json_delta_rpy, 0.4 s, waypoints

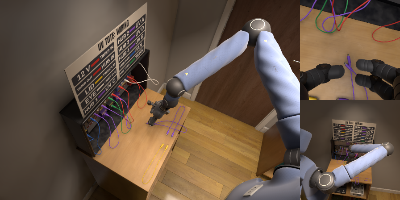R 728 -157 130, 36 4 -93, 44 -89 13, 19, tips 0 -21 158, 15 20 160, -15 21 160. Base. Camera 311 341 1132, 41 -45 -79, -68 -73 7

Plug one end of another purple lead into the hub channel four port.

{"arm": {"position": {"x": 4.5, "y": -10.5, "z": -70.0}, "rotation": {"roll": 0.8, "pitch": -0.3, "yaw": 26.5}, "thumb": {"thumb_x": 0.0, "thumb_y": 0.1, "thumb_z": 0.0}, "index": {"index_x": 0.0, "index_y": -0.5, "index_z": -0.1}, "middle": {"middle_x": 0.0, "middle_y": 0.7, "middle_z": 0.2}}, "base": {"forward": 0.1, "left": 0.0, "turn_left": 0.0}}
